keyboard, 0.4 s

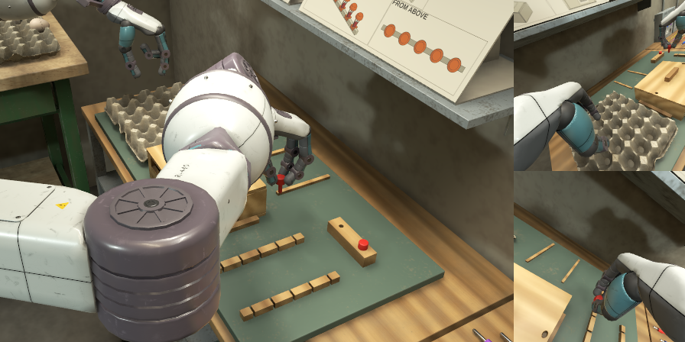R 58 639 885, 1 100 0, 88 -1 48, 8, tips 21 42 153, 30 71 155, 6 69 155. L -252 627 1297, 9 98 -20, -99 7 -12, 24, tips 21 -27 153, 22 -89 155, 8 -55 92. Base. Camera 801, 1 58 81, 100 -2 0

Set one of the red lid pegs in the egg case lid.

R> a78 f2 w11 x8
